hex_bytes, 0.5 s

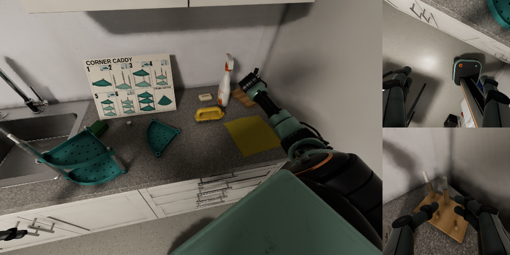R 336 484 743, 38 55 75, 89 0 -45, 29, tips 0 -23 145, 12 23 147, -12 23 146. L -471 435 12, 0 100 0, 85 0 53, 126, tips 0 75 145, 12 -74 147, -12 -74 147. Base. Head -32 48. Camera 594, 0 74 67, 100 0 0

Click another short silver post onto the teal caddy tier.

7FF80183B7E37F87FBC578008008008008008008008008007F98017FD800800800000800800800800800800800800800800800800800800
